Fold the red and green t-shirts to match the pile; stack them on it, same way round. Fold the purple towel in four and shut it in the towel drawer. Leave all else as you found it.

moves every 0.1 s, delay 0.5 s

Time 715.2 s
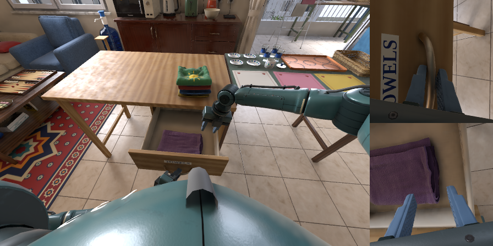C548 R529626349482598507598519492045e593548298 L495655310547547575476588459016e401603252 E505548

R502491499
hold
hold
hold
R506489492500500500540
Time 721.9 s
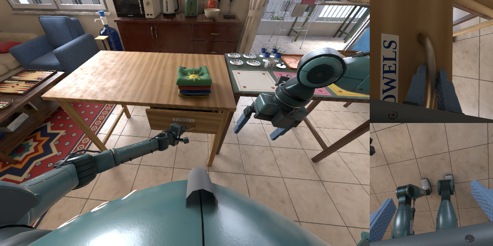C548 R555588313483598502598518491109e626530267 L502655374547548574476588458016e425597289 E505548

L501499508
L501499509
L501499509
L501499509
L501499509
L501499509
L501499509
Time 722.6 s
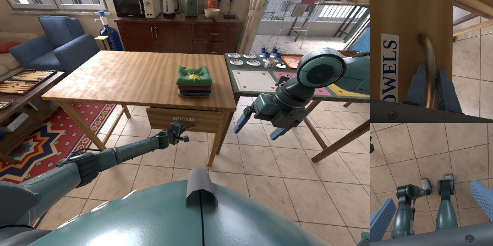C548 R555588313483598502598518491109e626530267 L502655376547548574476588458016e426596290 E505548

L501499508
L501499508
L501499509
L501499509
L501499508
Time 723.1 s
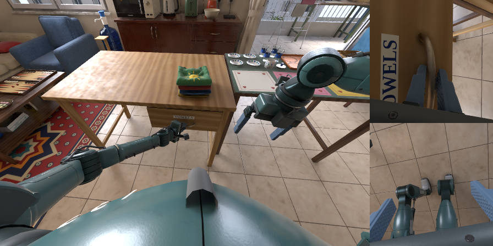C548 R555588313483598502598518491109e626530267 L502655379547548574476588458016e428596291 E505548

L501499508
L501499508
L501499508
L501499507
L501499506
